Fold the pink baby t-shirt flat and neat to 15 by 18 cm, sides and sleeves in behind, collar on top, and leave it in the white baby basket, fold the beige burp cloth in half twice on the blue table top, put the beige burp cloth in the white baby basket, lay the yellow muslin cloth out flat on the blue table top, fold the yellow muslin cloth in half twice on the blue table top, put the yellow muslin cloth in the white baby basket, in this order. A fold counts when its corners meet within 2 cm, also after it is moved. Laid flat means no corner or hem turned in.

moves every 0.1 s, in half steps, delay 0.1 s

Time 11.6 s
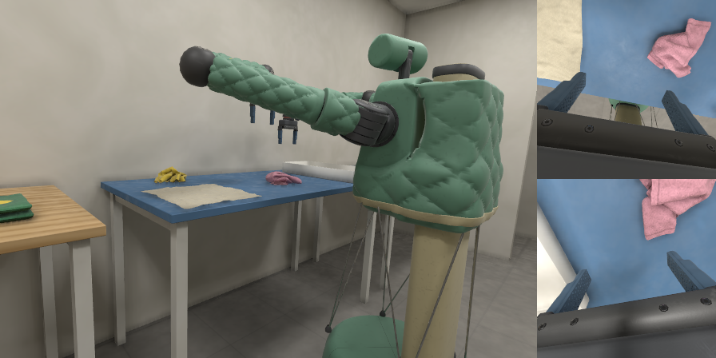C508 R528512680500600499429500430110e650442710 L494488605500600500572500570110e449451488

hold
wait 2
R504496498
R505494497
hold
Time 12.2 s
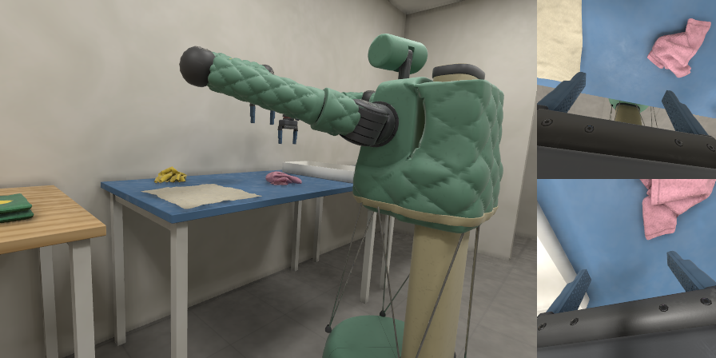C508 R528512680500600499429500430110e651442710 L494488605500600500572500570110e449451488

hold
R503498501
hold
R502498499 L504500500
R501502497 L507506501500502500500
R498508496503502501492 L512516506500504500492
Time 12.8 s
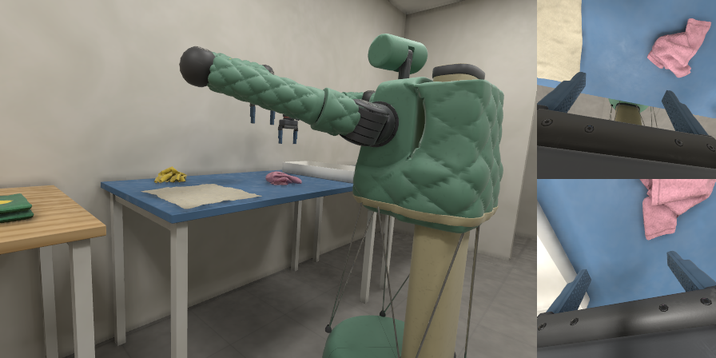C508 R528512680500600499429500430110e651442710 L494489605500600500572500569110e449451489

R496516495 L518526509500506500500
R492524493500500500484 L524538513500508500484
R489528492e471514500 L528548518500508500500
R487532491500500500490 L532558520500510500489
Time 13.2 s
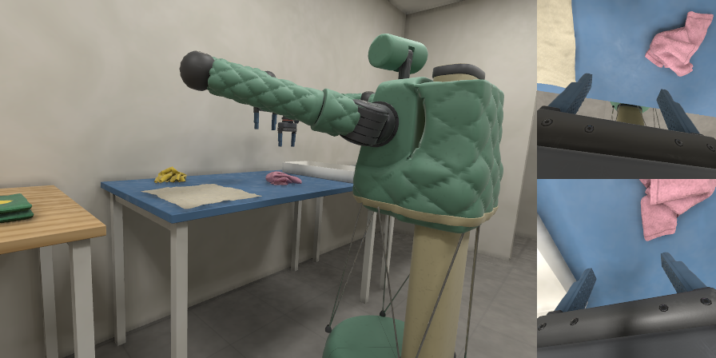C508 R526517679500600500428500430094e648444710 L499498608500600500576500566094e448454493

R485536487 L536564520500512500500e494522543
R485540487500500500489 L539566521500512500489e495520545
R485542487 L541570525501514502500
R485544487501500502489 L541574525501514502489
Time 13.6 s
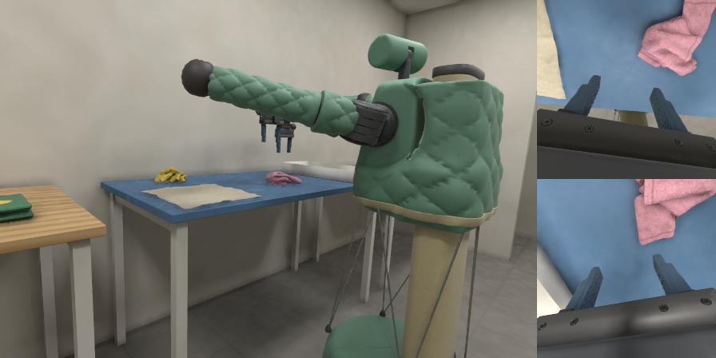C508 R522526676501600500428500430073e642447710 L506513613500600499581501558072e447458503

R483544488 L543576526502514499500
R483544488500500500490e462526500 L541574525502514499489e497538555
R485542487e463522498 L540572523500514500500e498534556
R487540486501500502492e464524499 L537566522500514500492e503536554
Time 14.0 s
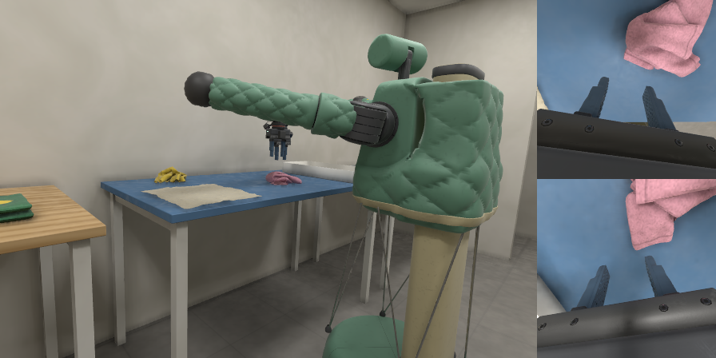C508 R518538673500600500428501430044e636451710 L516532619500600500588500548042e447465514

R488536488 L534562519500512500500e501538548
R489530490500500500494 L530552517500510500494e504530545
R489524492 L527542514500508500500e502528537
R492518493 L521532512502506499500
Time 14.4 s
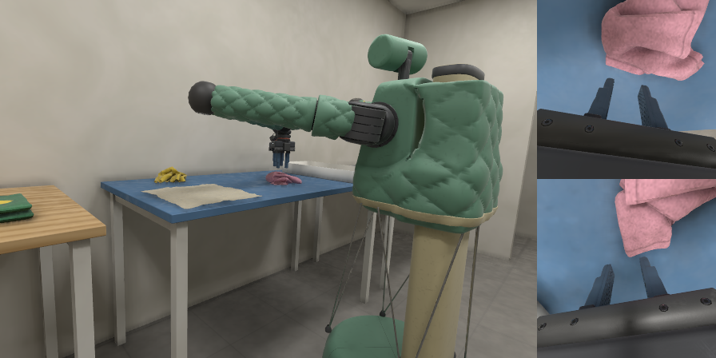C508 R515545672500600501428501430038e631454709 L521543623500600499591500541036e447471523

R496510495 L514520507502504499500
R498504496 L508510503
R501500497 L504502500
R502498499500500500497 L502498499500500500497
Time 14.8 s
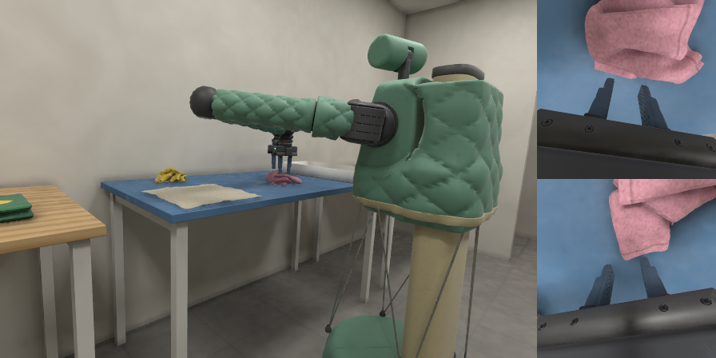C508 R514547671500600500428500430038e630455709 L523546624500600500592500540036e447473525

L502498499500500500497
hold
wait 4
L504494498
hold
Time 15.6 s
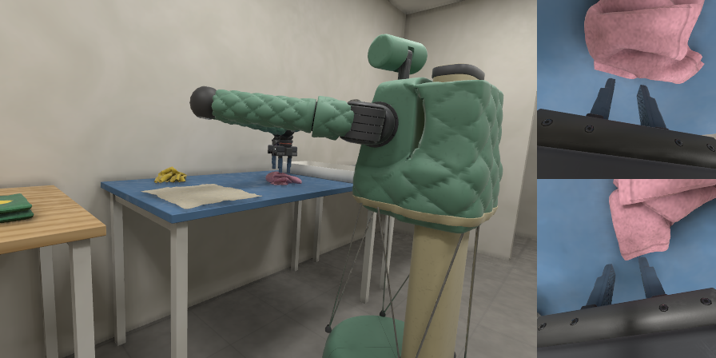C508 R514547671500600500428501430035e630455709 L523546624500600500592500540033e447473525

hold
hold
R501502497 L502504499
R501510497 L502512499
R501520497 L504522498501496502500
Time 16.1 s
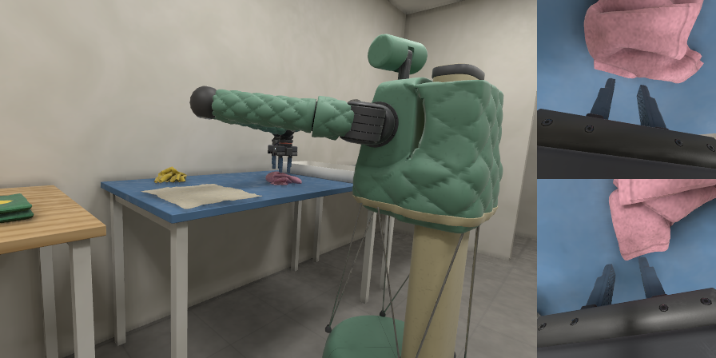C508 R514547671500600500428501430035e629456709 L523547624500600500592500540033e447474526

R501528497 L504528500
R501534497499500503500 L504532500500496500500
R501534497 L504534500500496500500
R501528497e484518499 L504530498500496500500
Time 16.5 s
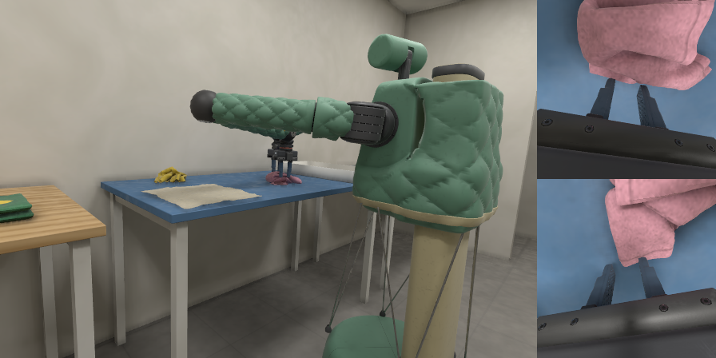C508 R514555671499600500428499430035e628461710 L524555624500600500590500543033e447478527

R502522499e481518498 L504524498
R501516497e487518500 L501516497
R501510497 L500510500
R502508499 L502508499
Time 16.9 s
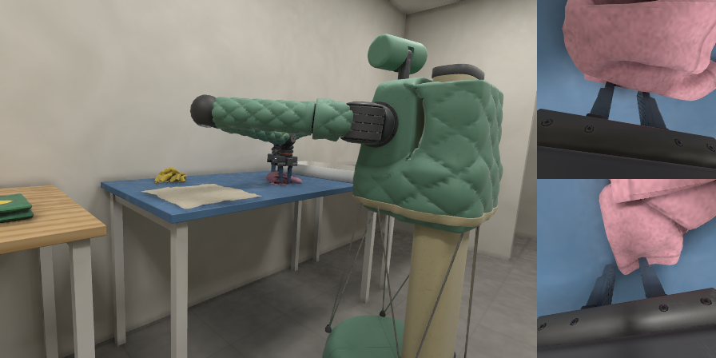C508 R514559670499600500428499430035e627462710 L524559624500600500590500544033e447481527

R502506499 L502508499
R502504499 L502506499
R502502499 L502502499
hold
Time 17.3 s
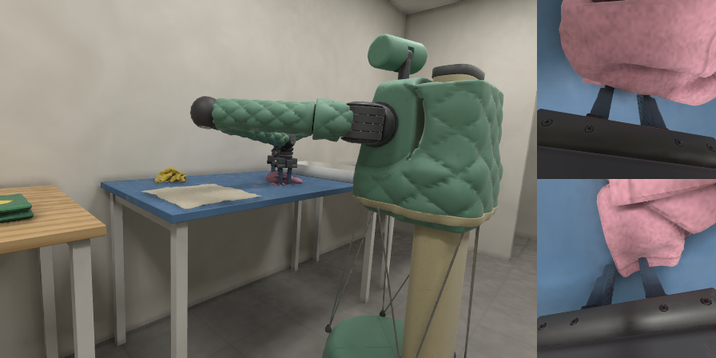C508 R514561670499600500428499430035e627463710 L524561624500600500590500544033e447482528

hold
hold
L502500499
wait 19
R502500499502500499495 L502500499500500500495
hold
hold
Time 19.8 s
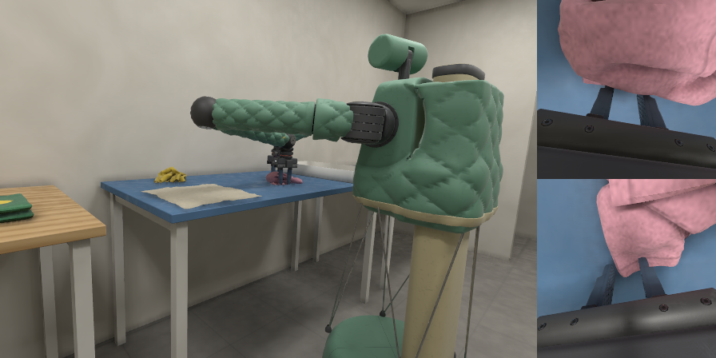C508 R514561670499600500428499430030e627463710 L524561624500600500590500544028e447482528

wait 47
R502500499500500500494 L501500497498500501495
hold
L502500499
hold
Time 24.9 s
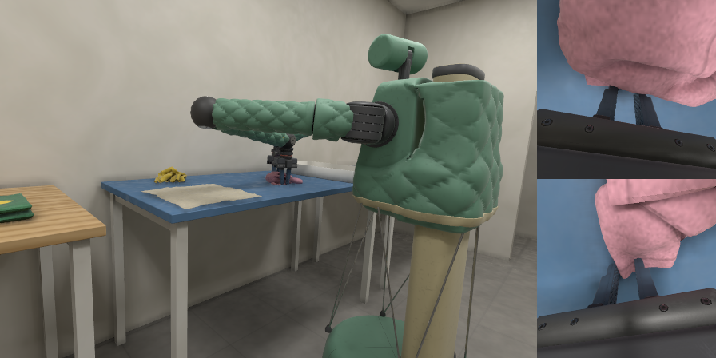C508 R514561670499600500428499430024e627463710 L524561624500600500590500544023e447482528

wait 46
R503500501500500500494 L502500499501500502494
Le500498504
R502500499502500499494
hold
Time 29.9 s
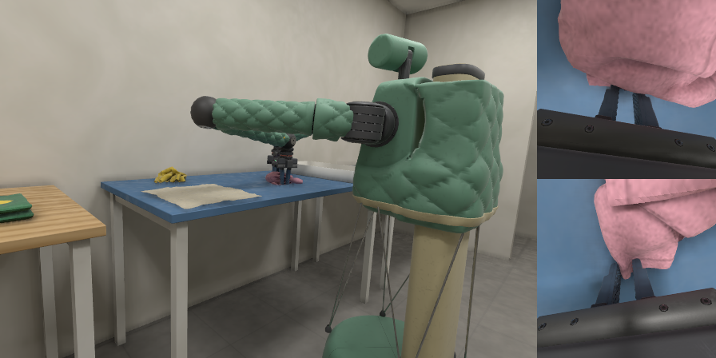C508 R514561671499600500428499430018e627462710 L524561624499600500590501544017e447481528

hold
hold
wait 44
R502500499500500500494 L502500499500500500494
hold
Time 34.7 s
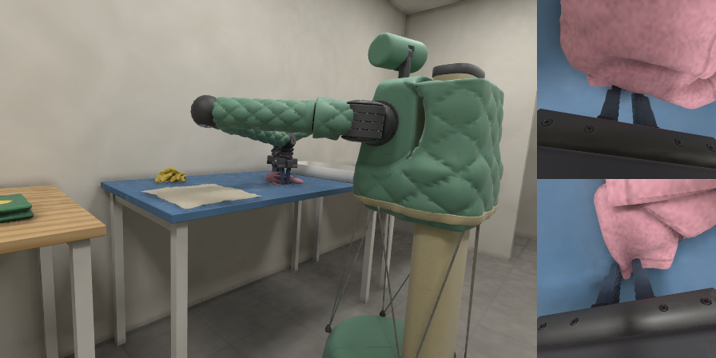C508 R514561670499600500428499430013e626462710 L524561624499600500590501544017e447481528

R504500498500500500497
hold
R503500501
R503500501500500500497 L501500497500500500496
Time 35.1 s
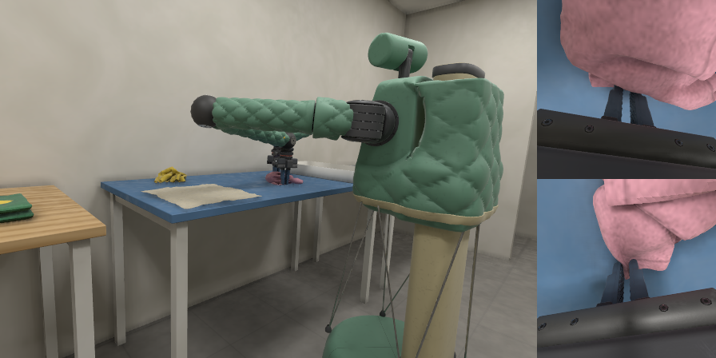C508 R514561670499600500428499430010e627462710 L524561624499600500590501544012e447481528

hold
R502500499502500499503
R502500499502500499495 L502498499500500500495
hold
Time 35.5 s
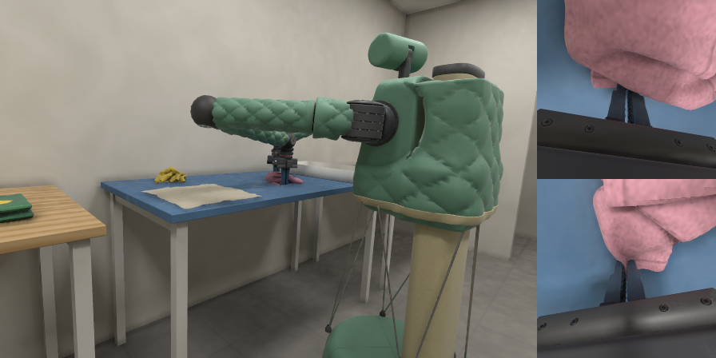C508 R514561670499600500428499430005e627462710 L524561624499600500590500544003e447481528

hold
hold
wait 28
R502496499 L502494499
R502490499 L502490499
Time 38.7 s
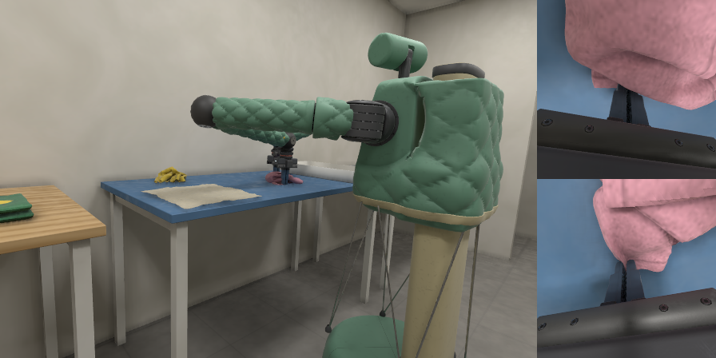C508 R514561671499600500428500430003e627462710 L524561624499600500590500544003e447481528

R502482499 L502480499
R504472498 L502472499
R504464498 L504466498
R502462499 L504462498
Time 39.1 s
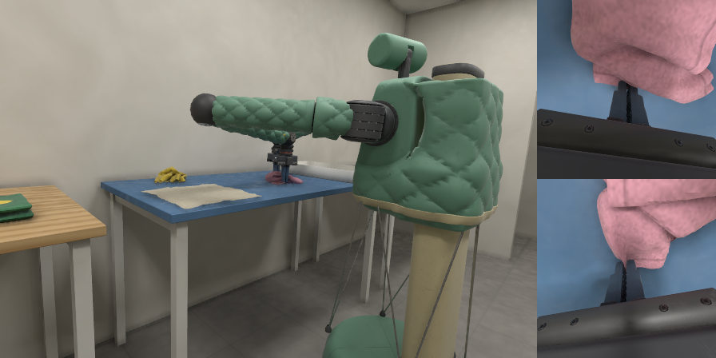C508 R514556671499600500428500430003e628460710 L524556624500600500590500544003e447478527

R502460499 L502460499
R502460499e496486495 L502460499
R500456500 L502458499
R497450499 L504452500500498500500
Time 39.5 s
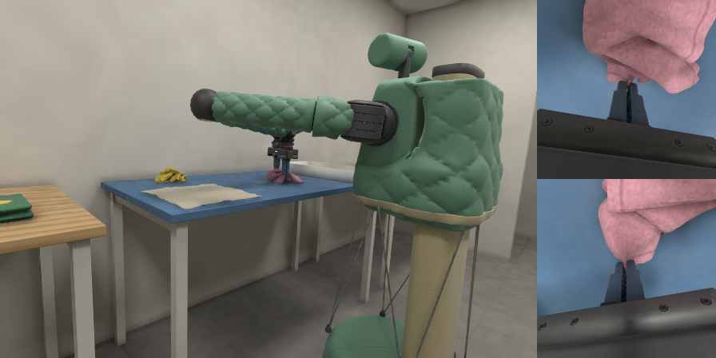C508 R514547671499600500428500430003e629455709 L524547624499600500590500544003e447474526

R496446500 L508444498500496500500e504474503
R492440502 L511440499498496501500e502470504
R489432501 L512432501500496500500e504472505
R487428500 L513428500500494500500e504472505
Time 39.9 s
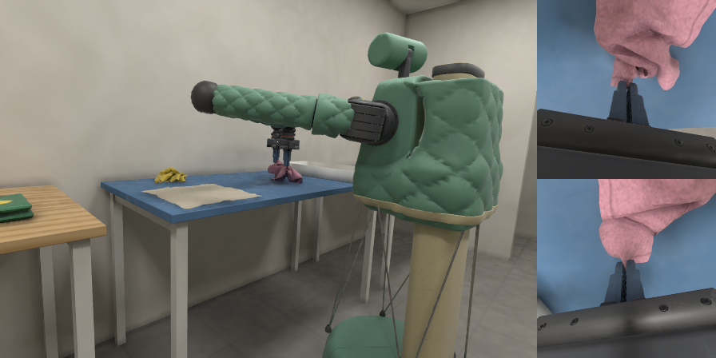C508 R512535671499600500428500430003e630450708 L526535624499600500588500547003e448467527

R485422501 L514422498500492500500e506466504
R483418501 L517418499500492500500e510460506
R480414501 L518416500500490500500e511460508
R479412503 L519412502500490500500e511460510
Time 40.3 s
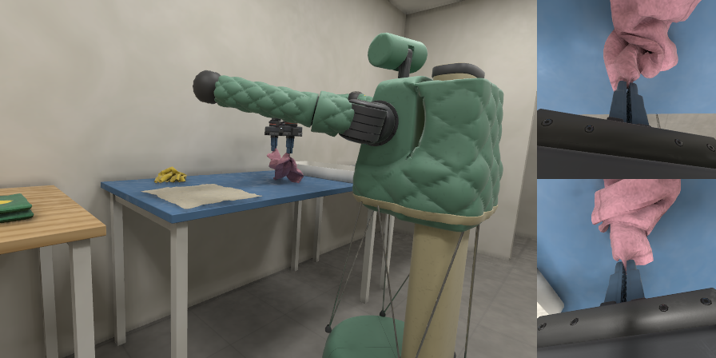C508 R508517671499600500428500430003e629443705 L529517624499600500585500552003e450457527

R479412503 L521412501500490500500e511460510
R480414501 L520416499500490500500e513462509
R479412501 L521414501500490500500e512462507
R479418501 L520418499500490500500e516462510
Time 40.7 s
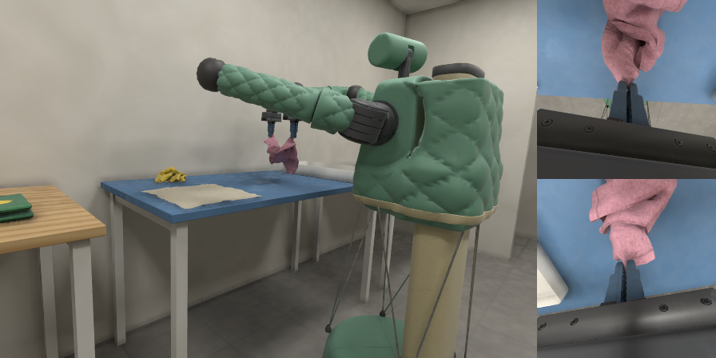C508 R503499672500600500428500430003e626435702 L533499625500600500581500558003e453446528

R479418501 L520418499500490500500
R481422502e471480481 L520420499500490500500
R481426502e473480480 L520428499500490500500
R481430502e471484481 L518432500500492500500
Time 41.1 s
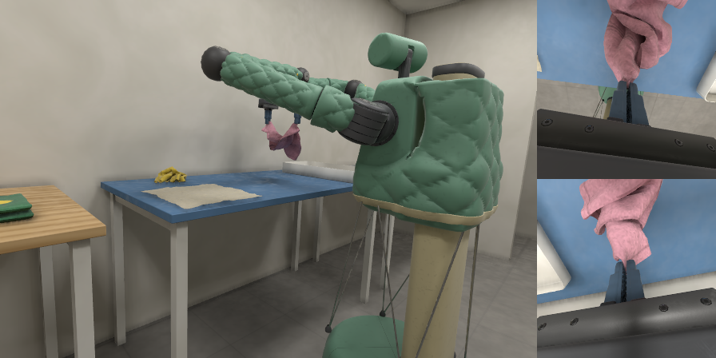C508 R498482673500600500428500430003e623428697 L537482625500600500576500565003e457436529

R485438501e472488482 L516440501500494500500
R487448500e473492484 L515446499500492500500
R489456501e473496486 L513454500500494500500
R491462500e477498489 L511462499500496500500
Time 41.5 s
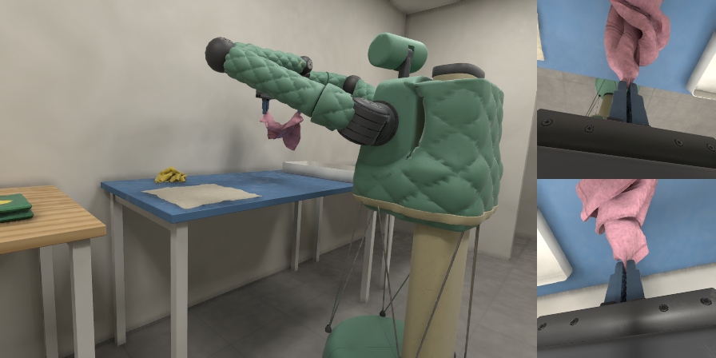C508 R494470673500600500428500430003e620424694 L540470625500600500573500568003e460430529

R496472500e479500492 L506474499500496500500
R497482499e482504495 L506484499
hold
hold
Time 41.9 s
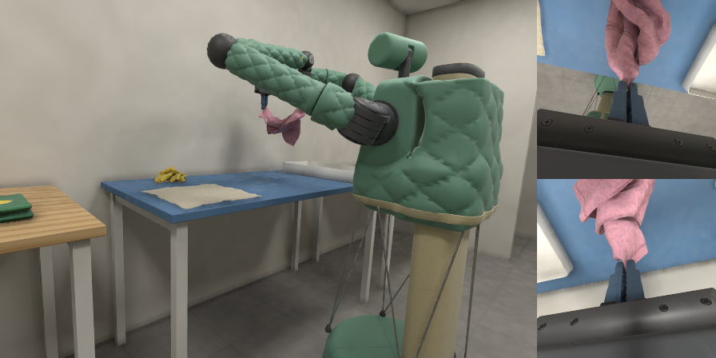C508 R493466673499600500428500430003e619422692 L540467625500600500572500569003e461428530

L502498499
hold
hold
hold
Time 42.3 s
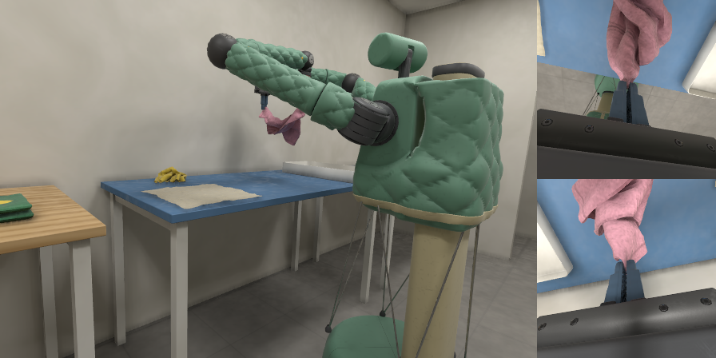C508 R493466673500600500428500430003e619422692 L540467625500600500572500569003e461428530

hold
hold
hold
R499496503 L505496496
